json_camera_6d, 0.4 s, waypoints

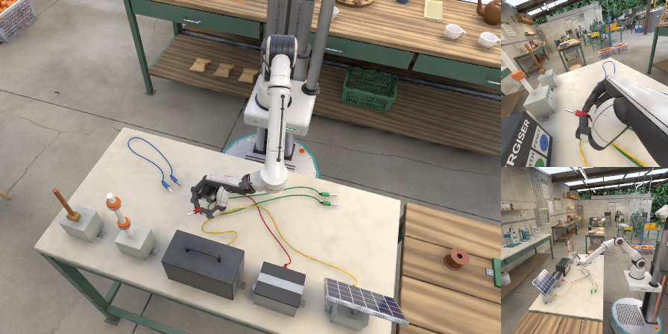R -177 151 1217, -59 79 19, -67 -61 43, 0, tips 24 51 154, 26 80 156, 9 64 88, -14 61 79, -31 59 72. Base. Camera 1985, 3 -61 -79
{"arm": {"position": [-0.177, 0.151, 1.217], "rotation": [-0.456, -0.124, -0.881, -0.668, -0.606, 0.431], "gripper": 0.000, "thumb": [0.024, 0.051, 0.154], "index": [0.026, 0.080, 0.156], "middle": [0.009, 0.064, 0.088], "ring": [-0.014, 0.061, 0.079], "little": [-0.031, 0.059, 0.072]}, "base": [0.000, 0.000, 0.000]}

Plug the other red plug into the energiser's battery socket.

{"arm": {"position": [-0.095, 0.181, 1.192], "rotation": [-0.328, -0.072, -0.942, -0.836, -0.441, 0.325], "gripper": 0.000, "thumb": [0.025, 0.058, 0.151], "index": [0.027, 0.073, 0.153], "middle": [0.009, 0.064, 0.088], "ring": [-0.014, 0.062, 0.079], "little": [-0.030, 0.059, 0.072]}, "base": [0.000, 0.000, 0.000]}
